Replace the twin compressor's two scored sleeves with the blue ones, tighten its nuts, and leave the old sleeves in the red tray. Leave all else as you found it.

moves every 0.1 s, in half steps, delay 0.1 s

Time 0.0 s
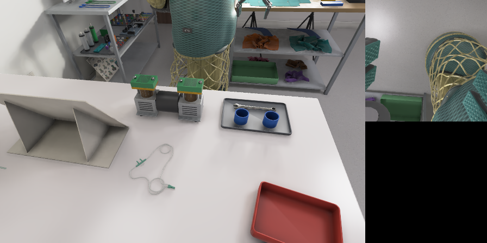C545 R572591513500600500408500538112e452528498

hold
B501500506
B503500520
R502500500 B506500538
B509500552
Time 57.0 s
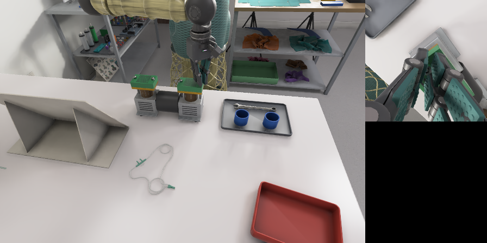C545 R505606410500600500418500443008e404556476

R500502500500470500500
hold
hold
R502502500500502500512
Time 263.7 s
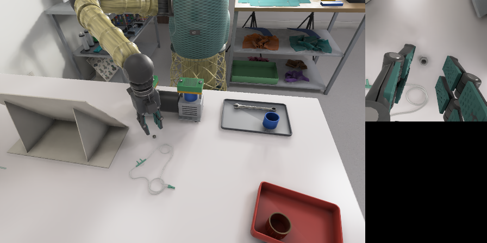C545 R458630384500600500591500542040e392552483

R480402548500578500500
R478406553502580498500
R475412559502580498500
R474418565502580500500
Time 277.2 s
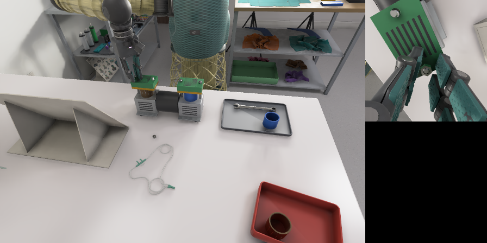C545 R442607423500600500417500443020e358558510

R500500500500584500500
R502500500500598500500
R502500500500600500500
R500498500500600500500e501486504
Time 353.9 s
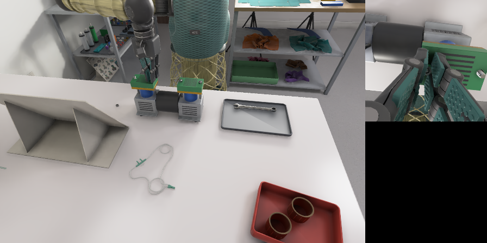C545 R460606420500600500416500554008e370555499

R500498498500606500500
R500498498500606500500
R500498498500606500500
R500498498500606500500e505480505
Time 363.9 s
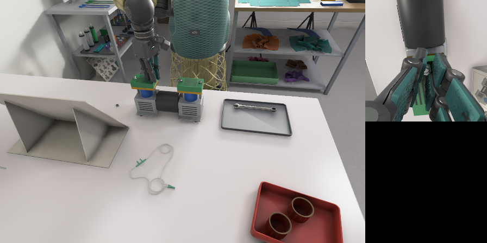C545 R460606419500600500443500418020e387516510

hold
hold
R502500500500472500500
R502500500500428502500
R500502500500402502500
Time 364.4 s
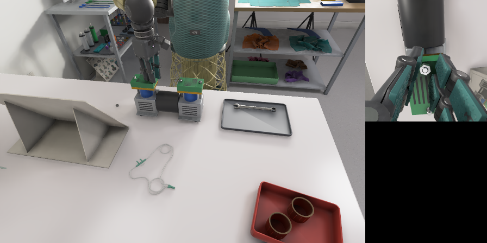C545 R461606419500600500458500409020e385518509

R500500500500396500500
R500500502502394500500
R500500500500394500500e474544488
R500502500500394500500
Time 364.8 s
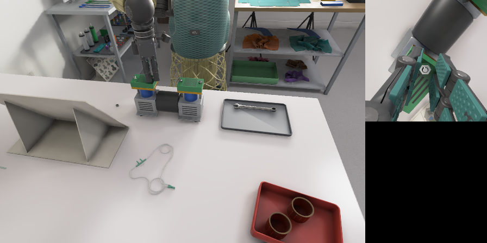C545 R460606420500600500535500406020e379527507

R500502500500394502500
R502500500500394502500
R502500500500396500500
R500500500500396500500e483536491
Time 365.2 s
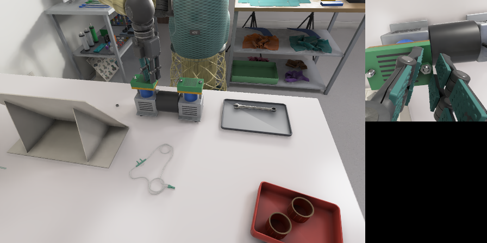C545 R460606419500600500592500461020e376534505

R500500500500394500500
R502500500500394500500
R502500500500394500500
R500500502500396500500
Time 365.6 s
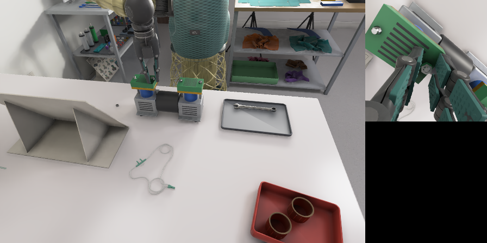C545 R460607419500600500592500539020e373541503

R500500500500394500500e491532491
R502500500500396502500
R500500500500398502500
R500500500500400500500
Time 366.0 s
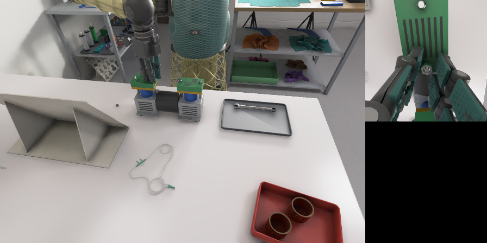C545 R460607419500600500536500593020e372547501

R500500500500400500500
R500502500500400500500e495526491
R502500500500398500500
R502500500500400502500
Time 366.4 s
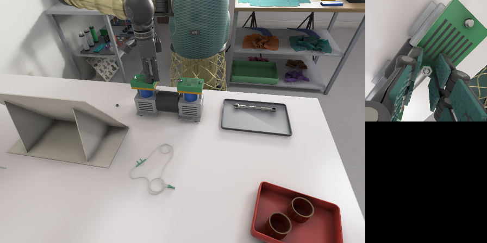C545 R460607419500600500461500592020e370552500

R502500500500400502500
R502498500500398500500e497524493
R500500500500400500500
R500500500500410500500
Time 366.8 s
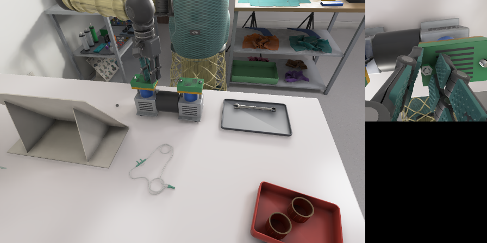C545 R460606419500600500408500539020e370557499

R502500500500446502500
hold
hold
R500500500500500500480
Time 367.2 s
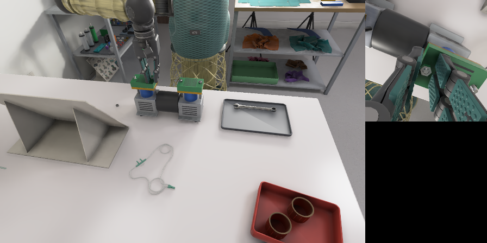C545 R460607419500600500400500507020e370558498

hold
hold
R500498500500502500500
hold
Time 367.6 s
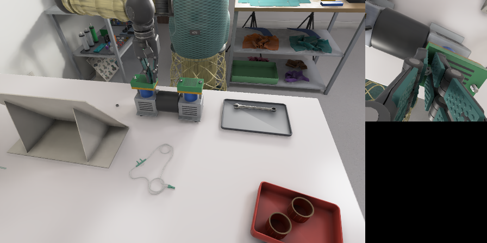C545 R460607420500600500400500507008e370558498

R500498498500526500500
R500498498500568500500e500494502
R500498498500594500500
R500498498500600500500
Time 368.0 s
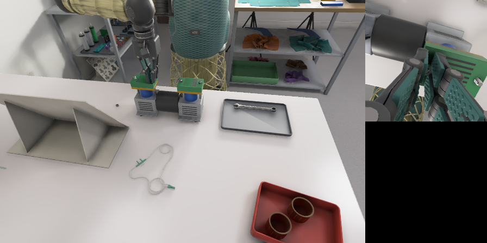C545 R460607420500600500408500539008e370556499

R500498498498602500500
R500498498498602500500
R500498498500602500500
R500498498500602500500e503482505
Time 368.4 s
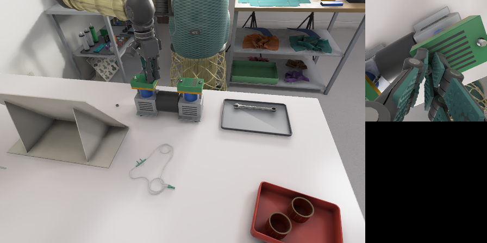C545 R460607420500600500461500592008e371551500

R500498498500602500500
R500498498498604500500
R500498498498606500500
R500498498500606500500
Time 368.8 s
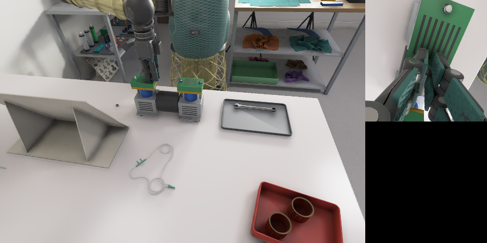C545 R460607420500600500536500593008e372546501

R500498498500606500500e507476507
R500498498500608500500
R500498498500608500500
R500498498498606500500
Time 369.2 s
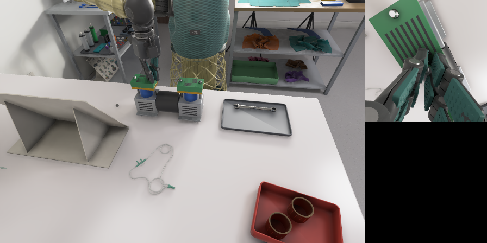C545 R460607420500600501592499538008e374540503

R500498498500606500500
R500498498500606500500e513472506
R500498498500606502500
R500498498500608500500
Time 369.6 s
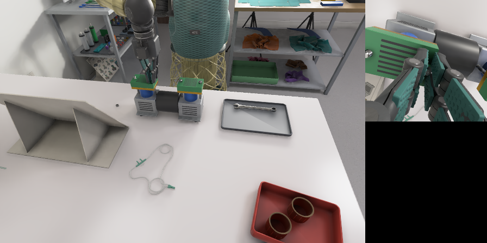C545 R460607420501600501592500461008e376534505

R500496498500606500500
R500496498500606500500e519466509
R500496498500606502500
R500496498500606502500
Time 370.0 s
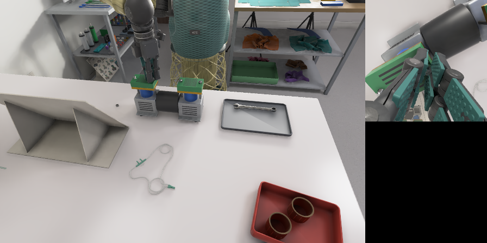C545 R460607420501600501536500407008e380526507

R500496498498608500500
R500496498498608500500e524460512
R500496498500592500500
R500496498500552500500
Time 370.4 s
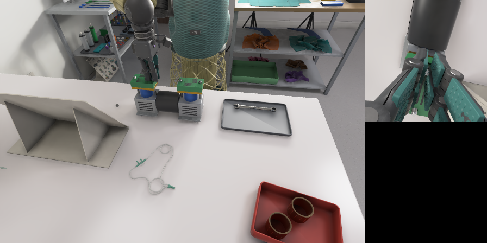C545 R460607420501600500458500409008e385518509

R500496498500518502500
hold
hold
R500496498498500500512
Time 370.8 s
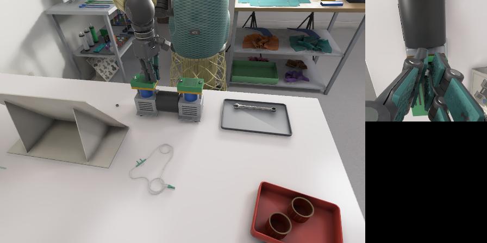C545 R460607420500600500445500416008e387517509

hold
hold
hold
R502500500500488500500
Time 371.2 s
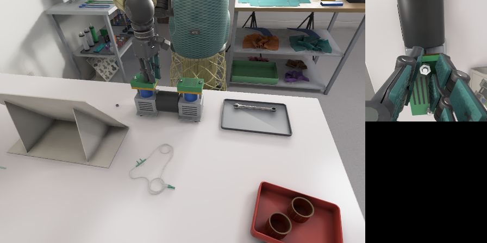C545 R460607419500600500445500416020e386517509

R500500500500450500500
R500500500500416502500
R500500500500402502500
R502502502500400500500e474544488
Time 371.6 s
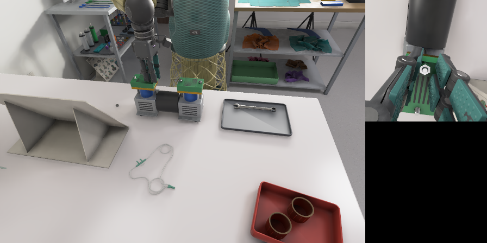C545 R460607419500600500487500401020e383522508

R502500500500400500500
R498502500500400500500
R500500500500400502500
R502500500500402502500
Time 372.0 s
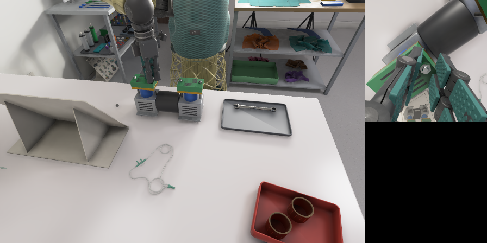C545 R460607419500600500559500419020e378530506

R502500500500400500500e483536489
R500500500500400500500
R500500500500400500500
R502500500500402500500
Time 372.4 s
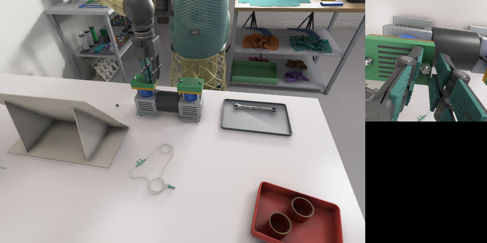C545 R460607419500600500598500482020e375537504

R500500500500400502500
R500500500500400502500e489532490
R502500502500400500500
R502502500500400500500
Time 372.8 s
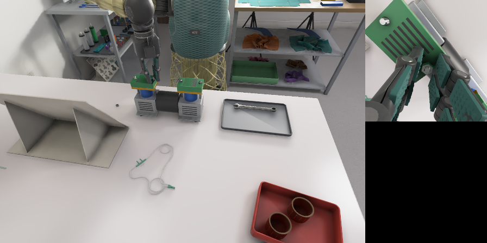C545 R460607419500600500584500555020e372544502

R500500500500402502500
R500500500500400502500
R500500500502400500500
R502500500502400500500e495528491
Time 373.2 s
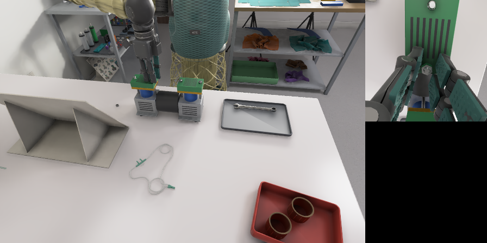C545 R460607419500600500522500597020e371548501

R502500500500402500500
R500500500500414500500
R500500500500450500500
R502500500
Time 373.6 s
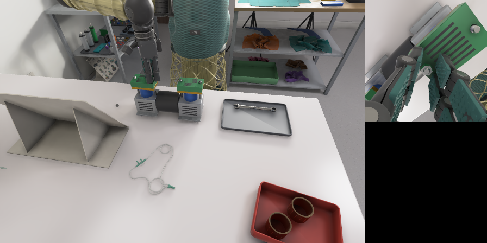C545 R460607419500600500457500590020e370553500

hold
R502498500500500500480
hold
hold
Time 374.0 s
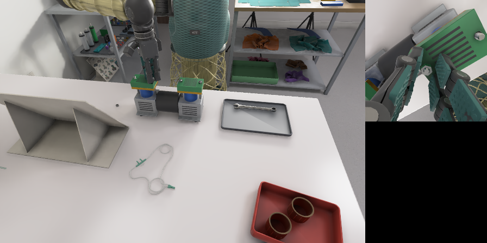C545 R460607419500600500454500589015e370553500

hold
R500500498500502502500
R500500498500532500500
R500500498498572500500
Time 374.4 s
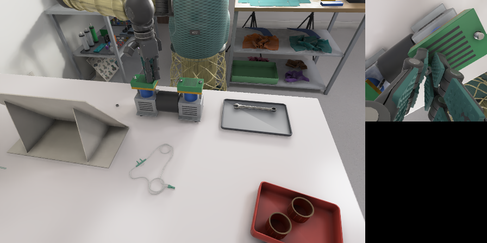C545 R460607420500600501458499591008e371552500

R500500498498592500500e501484506
R500500498500598500500
R500500498500600500500
R500500498500602500500
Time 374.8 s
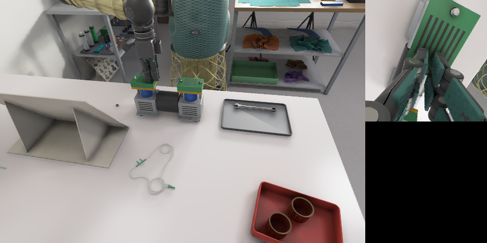C545 R460607420500600501524499597008e372547501

R500498498500602500500e505478507
R500498498500600500500
R500498498500600500500
R500498498498600500500
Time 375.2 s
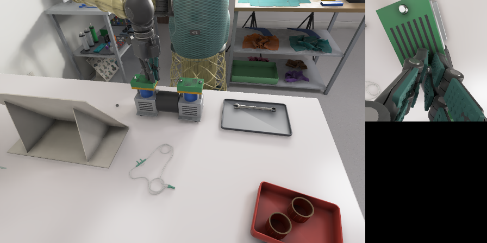C545 R460607420501600501585499553008e373542502

R500498498498600502500e509474507
R500498498500600502500
R500498498500600500500
R500498498500598500500
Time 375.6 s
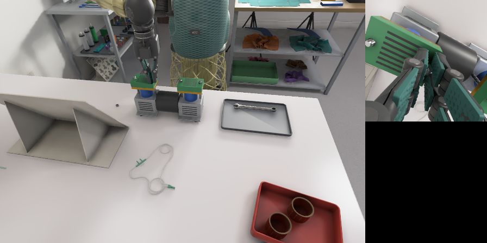C545 R460607420500600500598500481008e375536504

R500498498500600500500
R500498498500600500500
R500498498500600500500e515470508
R500498498500600500500
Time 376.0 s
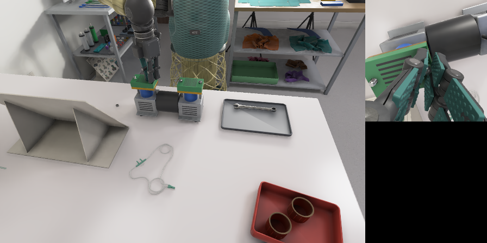C545 R460607420501600500559500419008e378529506

R500498498500600500500
R500498498500598502500
R500498498500570502500e515476506
R500498498500530502500
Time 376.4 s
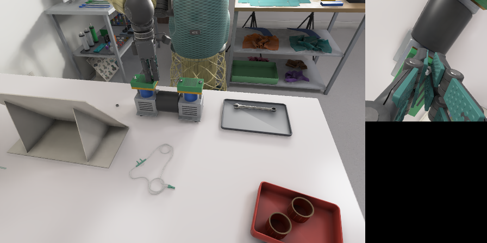C545 R460607420500600500491500400008e382523508

R500498498498508500500
hold
hold
R500498498500500500514
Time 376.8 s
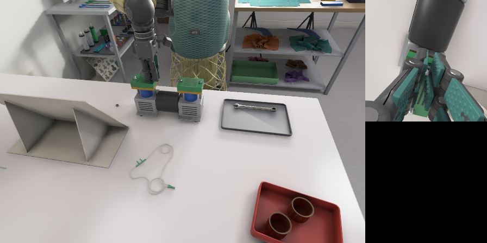C545 R460607420500600500483500401008e382522508

hold
hold
hold
hold
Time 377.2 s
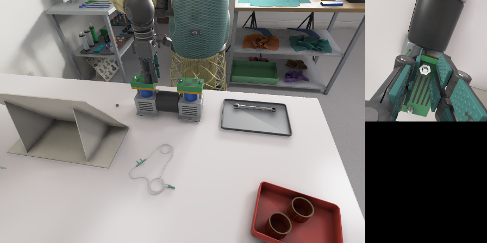C545 R460607419500600500484500401022e383522508

R502492500
R500482500500498500523
R485472504500482500500
R462468508500458500500
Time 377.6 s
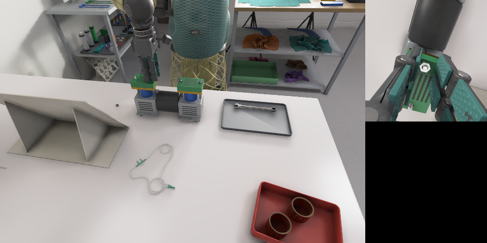C545 R459604420500600500489500401034e382522509

R437478512500434500500
R423492516500418500500
R419500516500410502500
R416502517500406502500
